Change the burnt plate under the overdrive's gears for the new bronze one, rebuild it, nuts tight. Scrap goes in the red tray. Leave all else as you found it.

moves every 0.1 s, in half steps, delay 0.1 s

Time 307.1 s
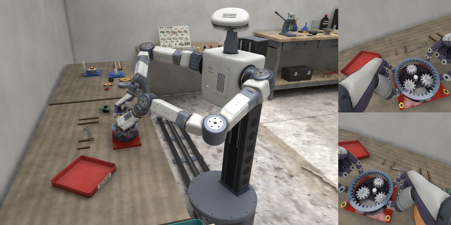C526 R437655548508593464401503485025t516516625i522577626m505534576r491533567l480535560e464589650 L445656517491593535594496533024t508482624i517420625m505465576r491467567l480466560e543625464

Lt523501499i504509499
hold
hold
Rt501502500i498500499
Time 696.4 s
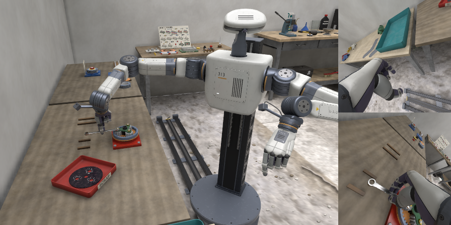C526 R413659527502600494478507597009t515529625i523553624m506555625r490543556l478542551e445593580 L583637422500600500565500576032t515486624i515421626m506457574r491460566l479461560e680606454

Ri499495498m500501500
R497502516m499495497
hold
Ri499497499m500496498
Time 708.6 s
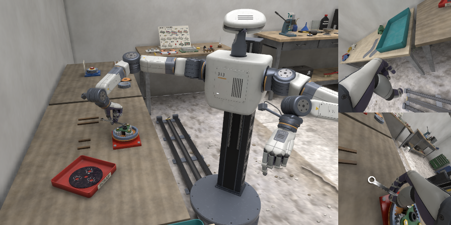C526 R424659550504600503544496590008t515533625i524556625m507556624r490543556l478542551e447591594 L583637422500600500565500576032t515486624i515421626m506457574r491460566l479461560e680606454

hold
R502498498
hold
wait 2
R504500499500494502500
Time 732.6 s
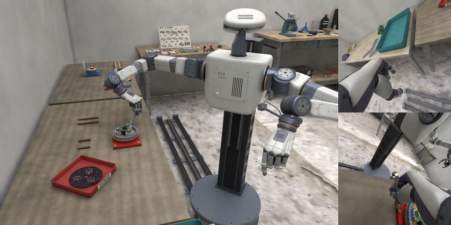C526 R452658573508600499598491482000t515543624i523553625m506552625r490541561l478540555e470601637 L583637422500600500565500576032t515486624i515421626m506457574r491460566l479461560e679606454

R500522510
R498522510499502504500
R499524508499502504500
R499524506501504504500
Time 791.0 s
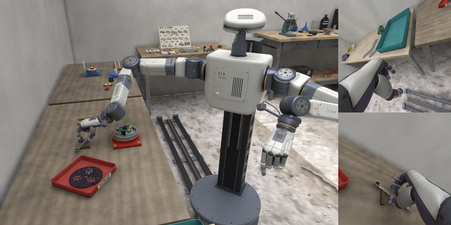C526 R392668518468595497406468507019t516529625i524564625m506563625r490540566l479539559e447597593 L582637422500600500565500576032t515486624i515421626m506457574r491460566l479461560e679606453

R484498513500514462500e497484491 Le502500500
R485500514500512465500
R488498512501512472500
R492500509501508482500
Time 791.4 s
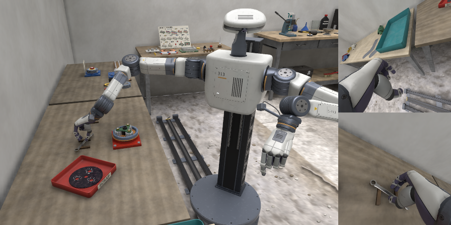C526 R390668521492600499402492516019t516530625i524564625m506563625r490540566l479539559e446594591 L582637422500600500565500576032t515486624i515421626m506457574r491460566l479461560e679606453

hold
hold
R500500500
hold
hold
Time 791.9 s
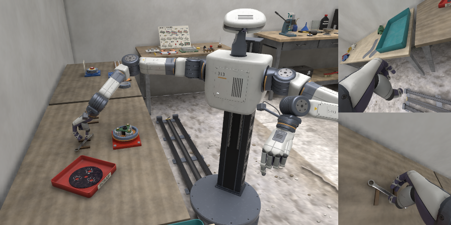C526 R389668522500600500402500519019t516530625i524564625m506563625r490540566l479539559e446594590 L582637422500600500565500576032t515486624i515421626m506457574r491460566l479461560e679606453

hold
R500510498t499499500i500502500m500502500
R501522496
R501530496
R501528496
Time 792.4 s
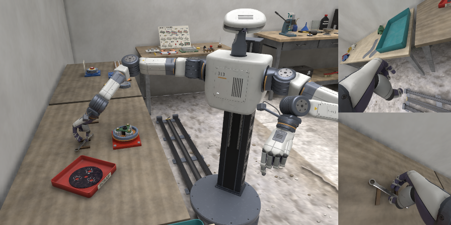C526 R389670521500600500402500519021t515529625i524565625m506565625r490540566l479539559e446595589 L582637422500600500565500576032t515486624i515421626m506457574r491460566l479461560e679606453

R500524498
R500516500
R500508500
L500500500
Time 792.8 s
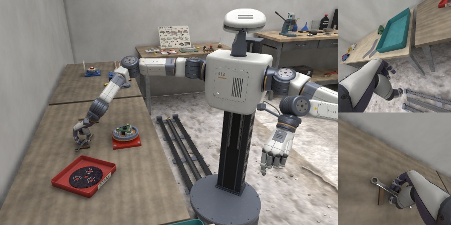C526 R389674521500600500402500519022t515529625i524566625m506565625r490540566l479539559e446596588 L582637422500600500565500576032t515486624i515421626m506457574r491460566l479461560e679606453

hold
Rt501499500
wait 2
R500500502t501505500i500495500m500496500
R500496502
R498496500t500505500i500495500m500495500
Rt500504500i500495500m500495500
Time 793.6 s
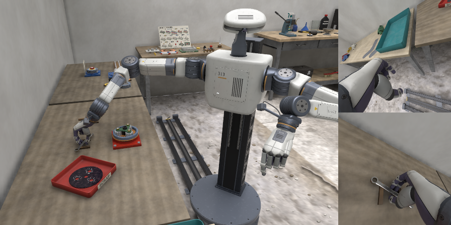C526 R390674521500600500402500519015t515532624i524562625m506562625r490540566l479539559e446596588 L582637422500600500565500576032t515486624i515421626m506457574r491460566l479461560e679606453

Rt500504500i500495500m500495500
Rt500501500i500499500m500499500
Rt500506498i499499499m500499499r500500499
Rt501509497i499498499m500498498r500500497l500500497
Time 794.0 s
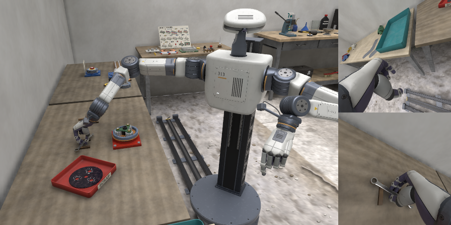C526 R389673521500600500402500519011t515533625i524559626m506559626r490540566l479539559e446596588 L582637422500600500565500576032t515486624i515421626m506457574r491460566l479461560e679606453

hold
Ri499495499m500495499r500500497
Rm500495498r500500497l501501498
Rt500507498l501501498
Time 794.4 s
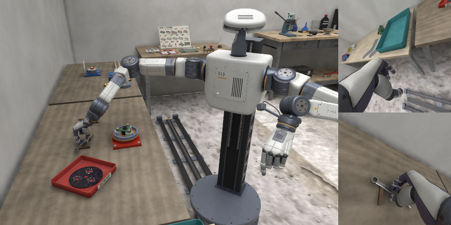C526 R389673521500600500402500519010t515535624i524560626m506560625r491540563l479539557e446596588 L582637422500600500565500576032t515486624i515421626m506457574r491460566l479461560e679606453

Rr500500497l500501498
hold
Rr499501498l500500498
hold
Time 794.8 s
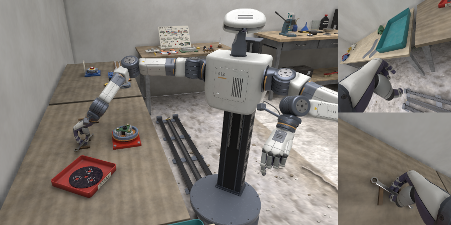C526 R389674521500600500402500519009t515534624i524559626m507559625r490540559l479540554e446596588 L582637422500600500565500576032t515486624i515421626m506457574r491460566l479461560e679606453

hold
Rt500504499i500498499m500498499
Rt501500500i500500501m500499500r500500501l500500501
Rt500498500i500502500m500502500
Rt500496500i500504500m500504500
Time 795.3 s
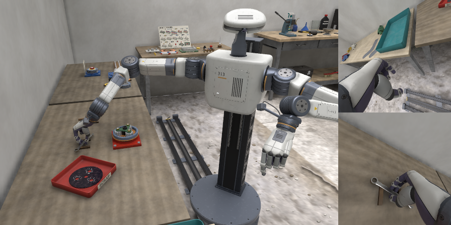C526 R389673521500600500402500519011t515533625i524559626m507559625r490541559l478540553e446596588 L582637422500600500565500576032t515486624i515421626m506457574r491460566l479461560e679606453

Rt500496500i500505500m500505500
Ri500505500m500503500r500500501l501500501
Rt500499500i500502500r500500502l501499502
Ri500500499r500499503l501499504
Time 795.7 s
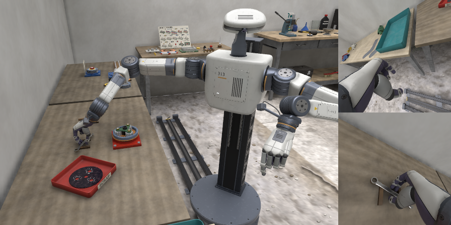C526 R389673521500600500402500519020t515529625i524565626m507564625r490540560l479540554e446596588 L582637422500600500565500576032t515486624i515421626m506457574r491460566l479461560e679606453

R500498500r500499503l500499504
Rr500500502
Rr500500502l500500502
Rr500500502
Rr500500502
hold
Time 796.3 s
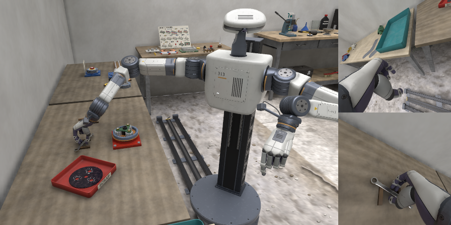C526 R389673521500600500402500519020t515529625i524564625m507564625r490540565l478539559e446596588 L582637422500600500565500576032t515486624i515421626m506457574r491460566l479461560e679606453

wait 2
Rt500506500i500496500m500495500
hold
Rt500506500i500496500m500495500
Ri500495500m500495500
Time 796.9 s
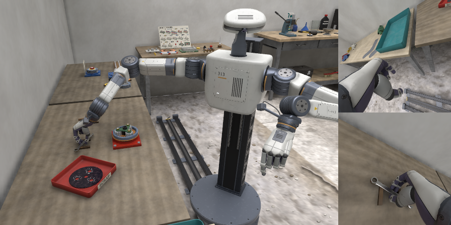C526 R389673521500600500402500519012t515533625i524561625m507560625r490540566l479539559e446596588 L582637422500600500565500576032t515486624i515421626m506457574r491460566l479461560e679606453

Rt500500499m499500500
Rt500504499i500499500m499498499
Rt501510497i499499499m499497498r500501498l500500499
Rt501511497r500500497l501500497
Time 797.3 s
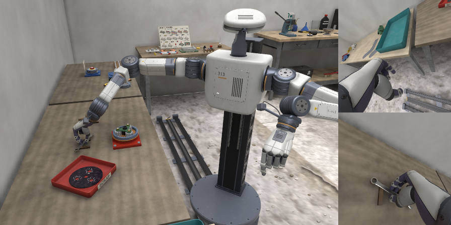C526 R389673521500600500402500519011t515533625i524559626m506559626r490540566l479539559e446596588 L582637422500600500565500576032t515486624i515421626m506457574r491460566l479461560e679606453

Ri499497499r500500497
Rt500508498m500496498r500500497l501501497
Rm500495498r500500497
Rr500500497l500500498
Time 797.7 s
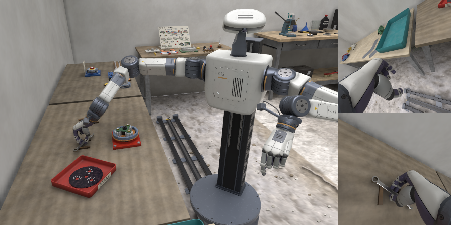C526 R389673521500600500402500519010t515535624i523560626m506559625r490540562l479540556e446596588 L582637422500600500565500576032t515486624i515421626m506457574r491460566l479461560e679606453

Rr500501497l500500498
hold
hold
Rm500496499r499501499l500501499
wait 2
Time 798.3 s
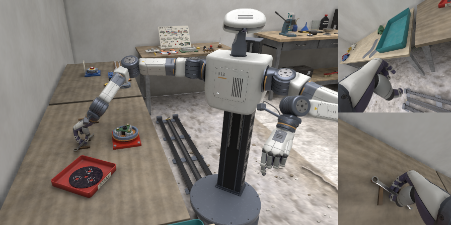C526 R389673521500600500402500519010t515535625i523560626m506559625r490541558l479540553e446596588 L582637422500600500565500576032t515486624i515421626m506457574r491460566l479461560e679606453

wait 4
Rt499507498m500497498r500501500
Rt499505499i500497499
R500502500i500498499m500498499r500500501l501500501
Rt500504499r500499502
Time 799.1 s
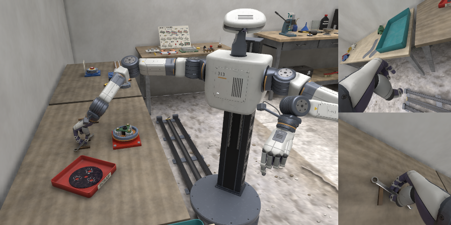C526 R389673521500600500402500519010t515534625i524559625m506559625r490542558l478541553e446596588 L582637422500600500565500576032t515486624i515421626m506457574r491460566l479461560e679606453

Rr500499503l501499502
hold
Ri500499500r500500502l500499502
Rt500504499
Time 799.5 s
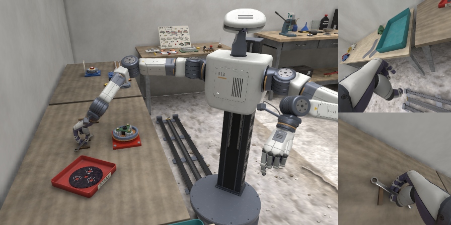C526 R389673521500600500402500519010t515534625i524559625m506559626r490541561l479540555e446596588 L582637422500600500565500576032t515486624i515421626m506457574r491460566l479461560e679606453

Rr500500501
Rr500500501
hold
Rt500507498i499497499m500496499
Rt501512496i499494498m500494498r500500499l501500499
Rt501514495m500493497r500500497l501501498
Ri499494498
Rm499493497r500500497l500501498
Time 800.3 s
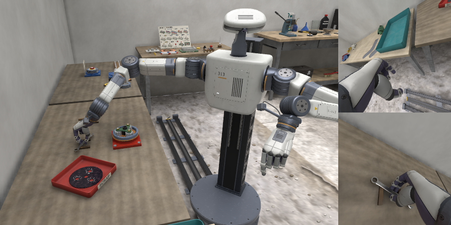C526 R389673521500600500402500519009t515535624i524559625m507559626r490541561l479540555e446596588 L582637422500600500565500576032t515486624i515421626m506457574r491460566l479461560e679606453

Rr500501497l500500498
hold
Rt501513496r500501498l500501498
hold
hold
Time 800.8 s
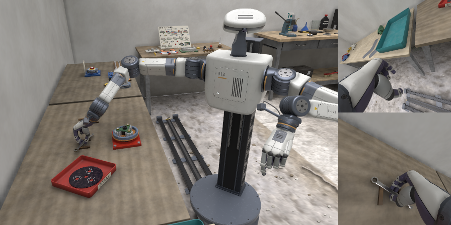C526 R389673521500600500402500519009t515535624i523559625m506559626r490542557l478541552e446596588 L582637422500600500565500576032t515486624i515421626m506457574r491460566l479461560e679606453

R500494500t502518494i499492497m500491496r499501499
R500486500t502519494i499491497
R500480500m499490496
R500478500
R500484500
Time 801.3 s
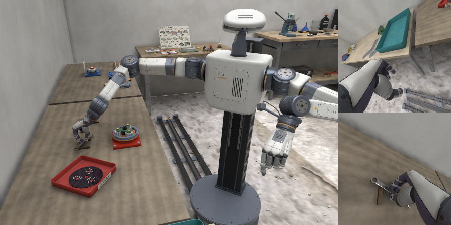C526 R389671521500600500402500519008t515536625i524559625m507559626r489543556l478542551e446595589 L582637422500600500565500576032t515486624i515421626m506457574r491460566l479461560e679606453

hold
hold
hold
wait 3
R500492500
